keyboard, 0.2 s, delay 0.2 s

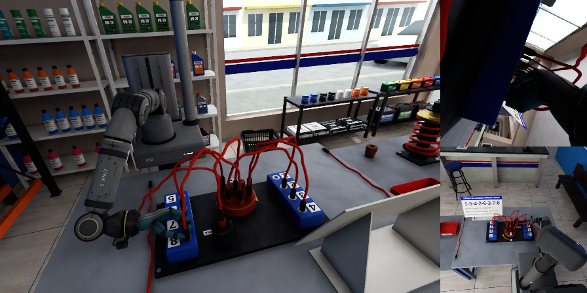R -117 455 368, 83 39 -40, 50 -21 84, 7, tips 9 30 104, 22 47 104, 4 53 106. Base. Camera 531, -2 48 88, 100 5 0

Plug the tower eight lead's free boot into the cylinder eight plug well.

> d1 w1 k2 j2 x7
